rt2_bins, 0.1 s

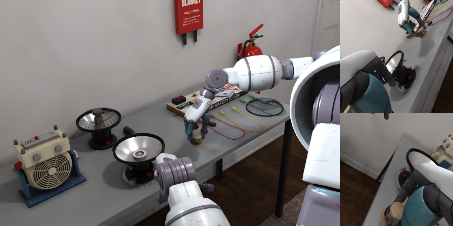R 660 -150 875, 0 1 -100, 27 96 1, 18, tips 21 31 153, 23 83 155, 9 56 79. L 537 208 928, 42 -1 -91, -64 71 -30, 46, tips 22 -12 153, 21 -103 155, 9 -54 93. Base. Camera -63 813 1632, 59 -66 -47, -76 -64 -6

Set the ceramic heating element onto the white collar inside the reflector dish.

0 124 141 134 129 127 142 248 128 128 128 128 128 128 128 128 128 128 128 128 128 128 128 156 128 128 128 128 128 128 128 128 128 128 128 128
